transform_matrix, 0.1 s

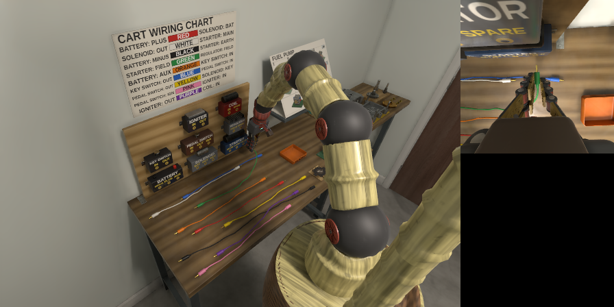R 616 -453 977, 19 -4 -98, -20 -98 0, 12. Camera 45 434 1833, 47 -59 -65, -78 -63 1
matrix: 0.960 -0.205 0.190 0.616 -0.200 -0.979 -0.044 -0.453 0.195 0.004 -0.981 0.977; gripper: 0.012

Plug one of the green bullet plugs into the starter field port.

matrix: 0.960 -0.201 0.194 0.623 -0.196 -0.980 -0.045 -0.454 0.199 0.006 -0.980 0.975; gripper: 0.007
